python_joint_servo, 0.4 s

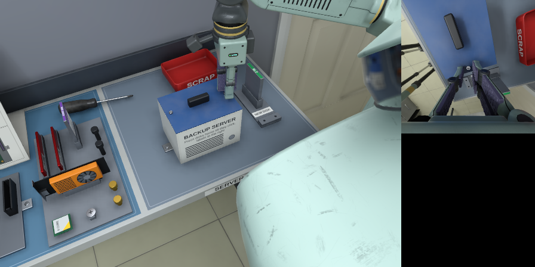R joints 73 117 -62 119 127 -98 164, 573 -14 133, 0 0 -100, 95 -32 0, 18. Torso joints 560. Camera 104 249 611, 60 -24 -77, -42 -91 -4
arm.servo_j([1.267, 2.039, -1.090, 2.073, 2.215, -1.714, 2.868])
arm.gripper.move(0.018)
torso.move(0.560)

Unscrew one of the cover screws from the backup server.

arm.servo_j([1.218, 1.961, -1.064, 2.069, 2.167, -1.784, 2.587])
arm.gripper.move(0.000)
